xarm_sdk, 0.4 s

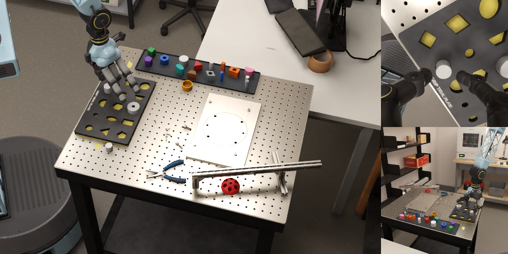R 451 -156 948, 2 -5 -100, 45 -89 5, 36, tips 0 -31 176, 30 124 158, 0 28 178, -30 124 157. Base. Camera 283 -1594 2383, 20 61 -76, 95 -30 1
arm.set_servo_cartesian([451.4, -155.7, 948.5, 176.9, 0.0, 26.6])
arm.set_gripper_position(202)
arm.move_thumb(0.0, -31.1, 175.8)
arm.move_index(30.3, 124.0, 157.5)
arm.move_middle(0.0, 28.4, 177.8)
arm.move_ring(-30.3, 124.3, 157.4)
base.move(0.0, 0.0, 0.0)

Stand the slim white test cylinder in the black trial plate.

arm.set_servo_cartesian([520.1, -169.6, 972.4, 177.6, -0.1, 32.9])
arm.set_gripper_position(134)
arm.move_thumb(0.0, -24.8, 174.8)
arm.move_index(30.3, 124.2, 157.3)
arm.move_middle(0.0, 21.7, 176.8)
arm.move_ring(-30.3, 123.4, 157.8)
